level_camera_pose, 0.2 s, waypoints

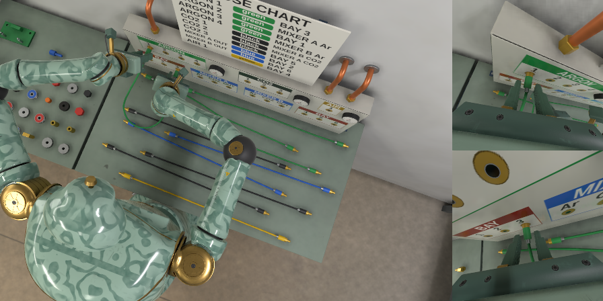R -178 1155 450, 2 74 67, 91 26 -31, 28. L -262 1041 479, 41 74 54, 91 -25 -34, 28. Base. Camera 2072, 0 99 16, 100 0 0
R455789362502574567591526469028 L434760370541574554591475466028 B500500500

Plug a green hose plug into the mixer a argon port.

R452781345502574567591526469028 L426754354540574554591474467028
